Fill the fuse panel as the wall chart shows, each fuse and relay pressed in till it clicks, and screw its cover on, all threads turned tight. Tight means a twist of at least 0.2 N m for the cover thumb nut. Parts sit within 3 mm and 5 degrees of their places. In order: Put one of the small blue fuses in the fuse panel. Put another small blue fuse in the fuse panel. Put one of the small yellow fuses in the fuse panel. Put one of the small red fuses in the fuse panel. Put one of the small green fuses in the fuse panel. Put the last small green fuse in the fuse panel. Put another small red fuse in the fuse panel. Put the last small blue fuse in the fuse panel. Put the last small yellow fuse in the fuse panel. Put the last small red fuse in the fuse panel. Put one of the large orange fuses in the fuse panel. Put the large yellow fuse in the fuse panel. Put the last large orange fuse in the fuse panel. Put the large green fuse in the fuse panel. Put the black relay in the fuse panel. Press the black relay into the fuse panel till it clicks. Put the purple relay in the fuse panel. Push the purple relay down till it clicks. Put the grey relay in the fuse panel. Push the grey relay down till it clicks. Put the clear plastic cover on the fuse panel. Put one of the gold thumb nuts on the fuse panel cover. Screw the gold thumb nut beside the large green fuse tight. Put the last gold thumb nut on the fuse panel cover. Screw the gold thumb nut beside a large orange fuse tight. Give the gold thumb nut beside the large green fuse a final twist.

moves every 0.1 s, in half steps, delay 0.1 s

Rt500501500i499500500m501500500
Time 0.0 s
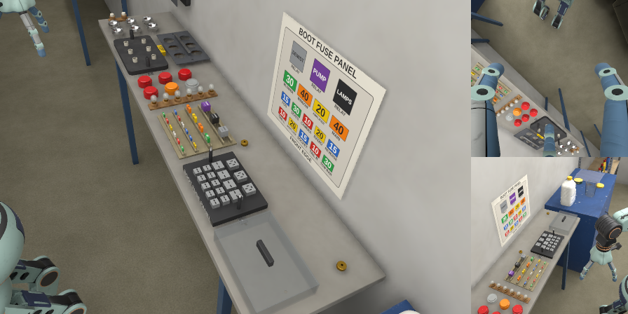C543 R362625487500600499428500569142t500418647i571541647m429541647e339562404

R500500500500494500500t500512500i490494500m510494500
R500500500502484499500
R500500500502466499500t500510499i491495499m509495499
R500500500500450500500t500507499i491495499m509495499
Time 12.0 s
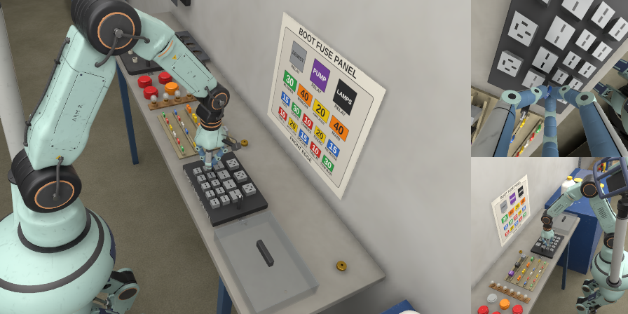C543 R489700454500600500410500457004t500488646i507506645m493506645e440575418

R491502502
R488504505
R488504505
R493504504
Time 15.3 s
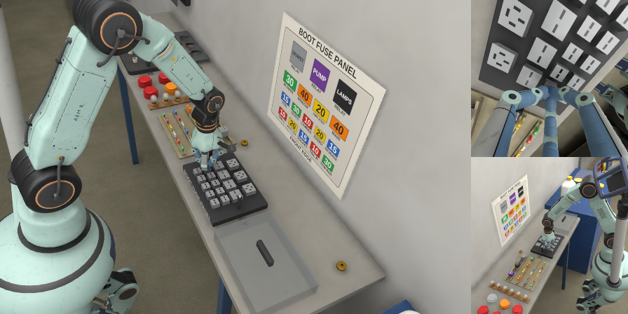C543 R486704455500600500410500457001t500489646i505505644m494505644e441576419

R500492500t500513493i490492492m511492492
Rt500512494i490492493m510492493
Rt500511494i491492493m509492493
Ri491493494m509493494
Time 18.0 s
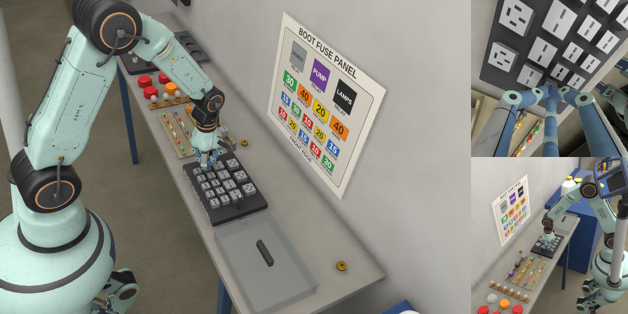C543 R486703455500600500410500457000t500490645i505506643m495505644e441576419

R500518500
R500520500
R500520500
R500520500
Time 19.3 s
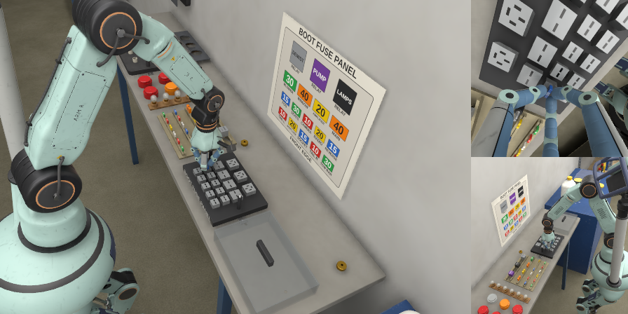C543 R486702455500600500410500457010t500486645i509508644m491508644e440575418

R502480499t500497501i504501502m496501502
R502484499i505500502m495501502
R502490499t500498501i504500502
Ri503500501m497500501
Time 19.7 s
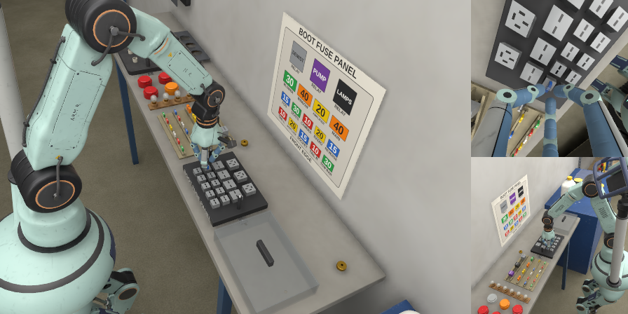C543 R486699455500600500410500457017t500483646i513509646m487509646e438574417

R503500500i502500501
Rt500499500
Rm499500500
Rt500505500i496498500m504497500
Rt500505500
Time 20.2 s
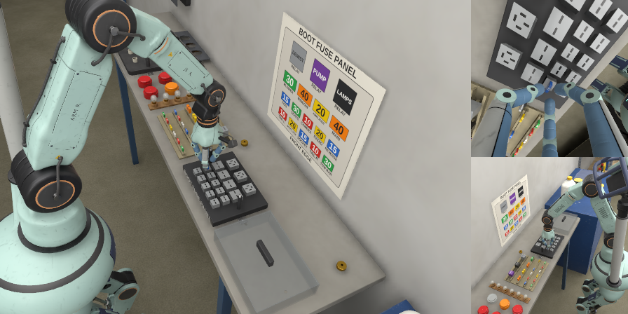C543 R486699455500600500410500457019t500482646i515509647m485509646e438574417

Rt500505500i496497500
Rt500505500i496497500m504497500
Rt500505500i496497500m504498500
Rt500505500i495497500m504498500
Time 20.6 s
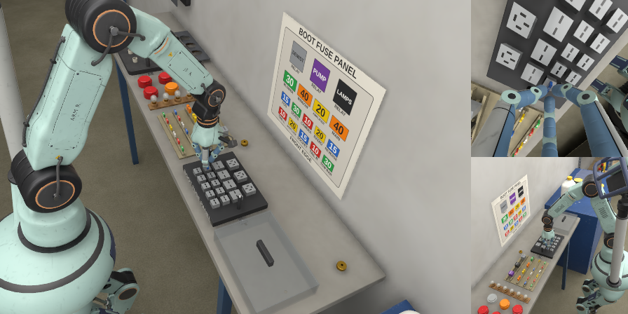C543 R486699455500600500410500457007t500489647i510506647m490506647e438574417

Rt500505500i495497500m505498500
Rt500504500i495498500m504497500
Rt500503499i495498498m504498498
R500502500t500506497i493496496m506496496
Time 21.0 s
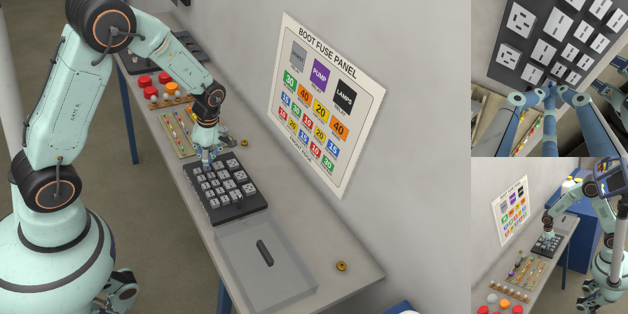C543 R486699455500600500410500457000t500493648i507504648m493504648e438574417

R500506500m506496496
R500508500i493496496m506496497
R500510500
R500512500
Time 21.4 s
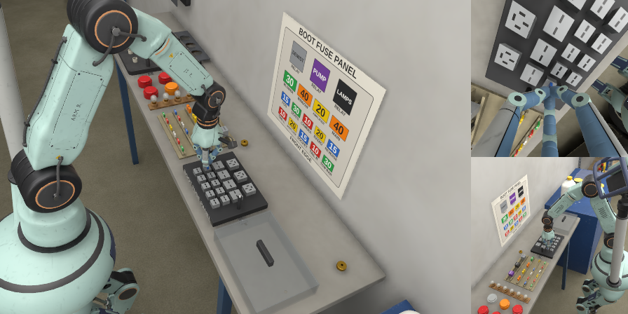C543 R486700455500600500410500457000t500493647i506504648m493504647e439575418

R500514500
R500518500t500505498i494497497
R500524500
R500526500
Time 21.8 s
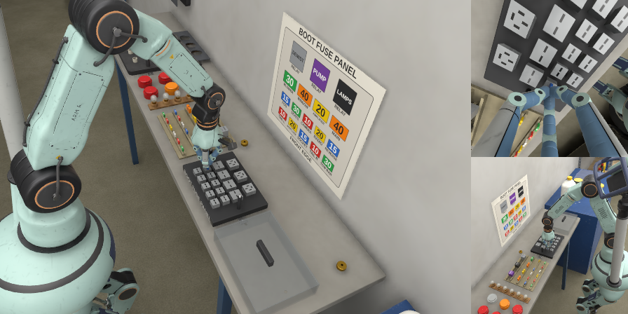C543 R486701455501600500410501457000t500493648i506503647m494503646e440575418

R500528500t500505497i495498498
Rm505498498
hold
Ri495499498
Rt500504497
R501524502t500504498
R502512499t500500499i499502500m501501500
R502502499t500493500i506506501m494505501
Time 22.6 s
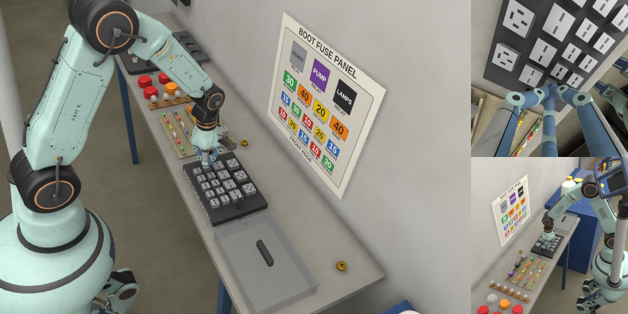C543 R486701455501600500410501457000t500492647i506503646m494503646e440575418

R500498500t500488500i510508501m490507501
R500496500i510507501m490507501
R500490500
R498482501t500499500i503501500m497502500
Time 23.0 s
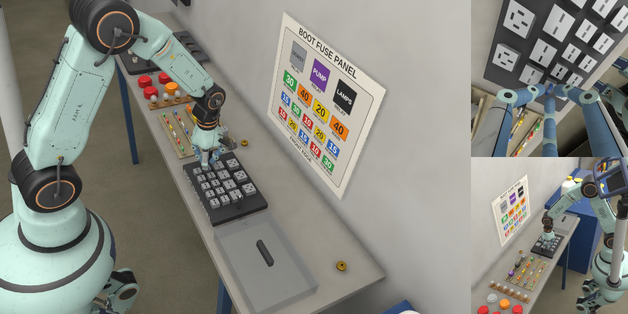C543 R486701455500600500410500457021t500481647i515510647m485509647e439575418

R497466508
R493454519i500499500m500499500
R481452545
R469456571t500501500m501499500
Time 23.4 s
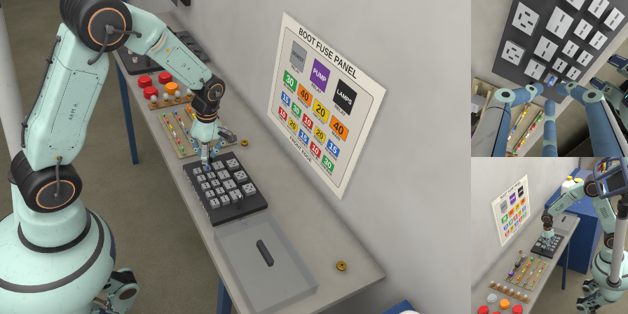C543 R485693458500600500410500457023t500480647i517510647m483510647e434572416

R462468588i499499500
R460482595
R462496596
R460508598
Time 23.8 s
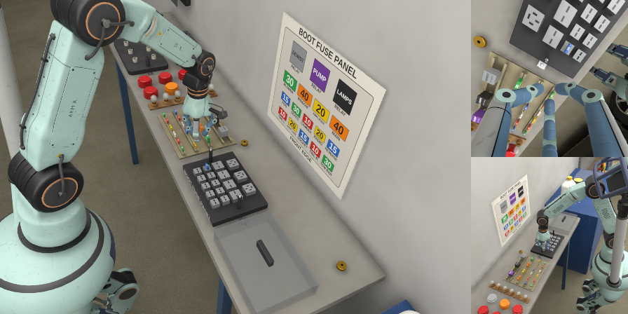C543 R475687480501600499410500457021t500481647i516509647m484509646e433574423

R461524592
R462538588
R469552571
R478560554
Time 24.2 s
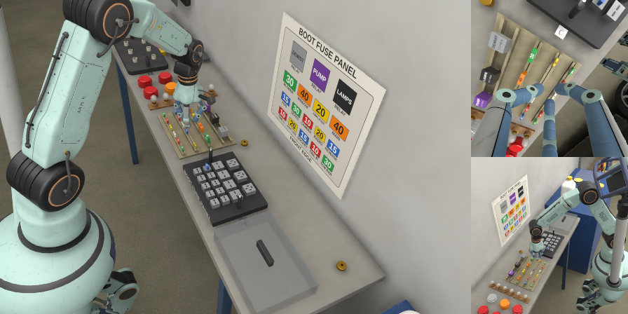C543 R468693496500600499410500457021t500481647i516509647m484509646e434580436

R489552530
R495540512
R498524504
R500514500
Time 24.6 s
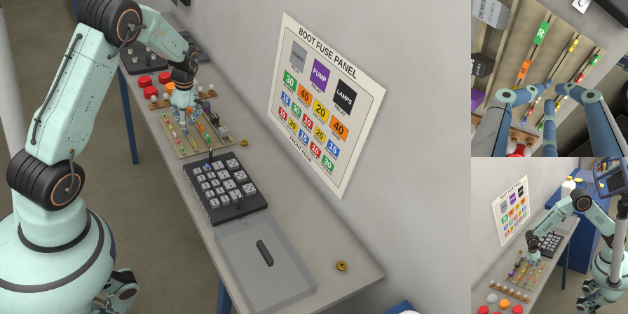C543 R465703502500600499410500457021t500481647i516509647m484509646e436585442

hold
hold
R500500500
hold
R500502500
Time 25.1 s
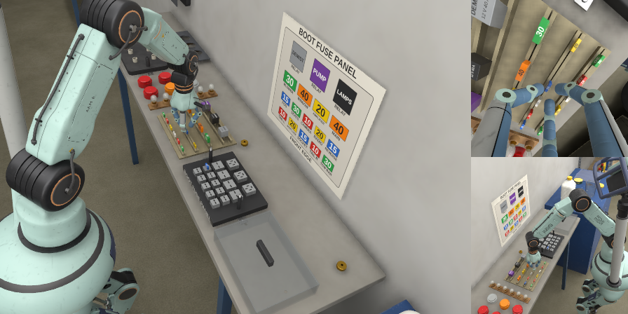C543 R466704502500600500410500457021t500481647i516509647m484509646e436585442

R500508500
R499514498
R499518498
R500518500
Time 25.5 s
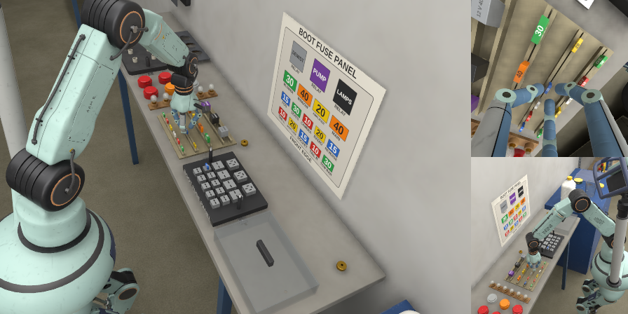C543 R465707502500600500410500457021t500481647i516509647m484509646e437586443

R500514500
R500510500
R500506500
hold
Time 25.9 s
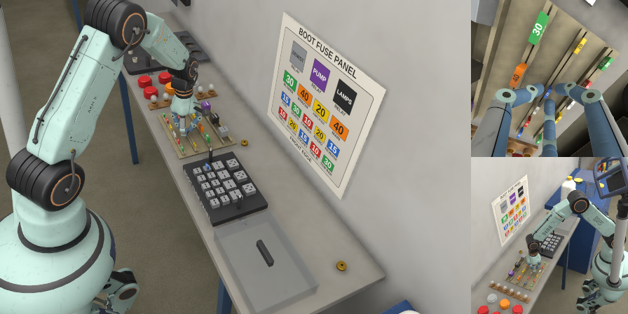C543 R465709502500600500410500457021t500481647i516509647m484509646e437588444

hold
Rt500505500i496498500m504498500
hold
Rt500505500i496497500m504498500
Rt500505500i496497500m504497500
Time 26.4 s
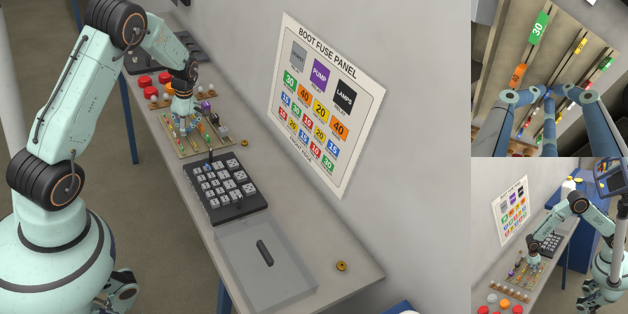C543 R465709502500600500410500457013t500486647i512507647m487507647e437588444

Rt500505500i496497500m504497500
Rt500501500i499500500m505497500
Rt500504498i496498498m504498498
Rt500507496i492495495m507496495
